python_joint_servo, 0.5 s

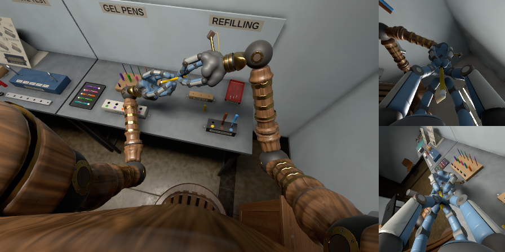R joints 15 32 -37 121 70 -91 154, 559 144 325, 1 87 -49, 0 -49 -87, 6, tips 0 -13 178, 12 1 179, -1 13 179, -13 -1 178. L joints 24 9 -2 95 127 -102 -154, 560 203 292, -1 -85 52, 100 -3 -3, 21, tips 0 21 179, 21 0 179, 0 -20 179, -21 0 179. Torso joints 365. Camera 100 16 772, 47 10 -88, 22 -98 0
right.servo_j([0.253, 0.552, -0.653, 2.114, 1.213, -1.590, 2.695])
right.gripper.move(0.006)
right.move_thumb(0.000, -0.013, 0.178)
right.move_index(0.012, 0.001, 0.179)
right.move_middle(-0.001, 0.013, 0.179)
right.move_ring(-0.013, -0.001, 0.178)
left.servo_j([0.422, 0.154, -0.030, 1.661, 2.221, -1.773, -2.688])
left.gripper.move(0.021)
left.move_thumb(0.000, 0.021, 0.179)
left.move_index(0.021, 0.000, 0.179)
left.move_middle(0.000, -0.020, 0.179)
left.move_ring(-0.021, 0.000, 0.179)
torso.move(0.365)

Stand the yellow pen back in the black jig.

right.servo_j([0.371, 0.670, -0.618, 2.171, 1.352, -1.791, 2.680])
right.gripper.move(0.000)
right.move_thumb(0.000, -0.008, 0.176)
right.move_index(0.007, -0.001, 0.177)
right.move_middle(0.000, 0.008, 0.176)
right.move_ring(-0.007, -0.001, 0.175)
left.servo_j([0.423, 0.154, -0.030, 1.661, 2.222, -1.773, -2.686])
left.gripper.move(0.022)
left.move_middle(-0.001, -0.020, 0.179)
left.move_ring(-0.022, 0.000, 0.179)
